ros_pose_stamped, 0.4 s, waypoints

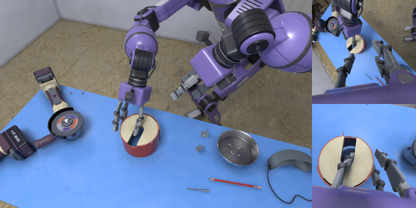R 734 307 93, 42 34 -84, 61 -80 -1, 57. L 569 397 294, 29 -38 -88, -94 -27 -20, 62. Camera 839 743 740, -29 -58 -76, -89 45 0
right_pose: {position: {x: 0.7337, y: 0.3072, z: 0.0927}, orientation: {x: -0.910, y: -0.305, z: -0.265, w: 0.095}}
right_gripper: {position: 0.0570}
left_pose: {position: {x: 0.5689, y: 0.3969, z: 0.2938}, orientation: {x: 0.760, y: -0.601, z: 0.239, w: 0.060}}
left_gripper: {position: 0.0618}

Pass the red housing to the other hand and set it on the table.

right_pose: {position: {x: 0.7334, y: 0.3076, z: 0.0767}, orientation: {x: -0.911, y: -0.304, z: -0.262, w: 0.096}}
right_gripper: {position: 0.0350}
left_pose: {position: {x: 0.5687, y: 0.3967, z: 0.2942}, orientation: {x: 0.760, y: -0.601, z: 0.239, w: 0.060}}
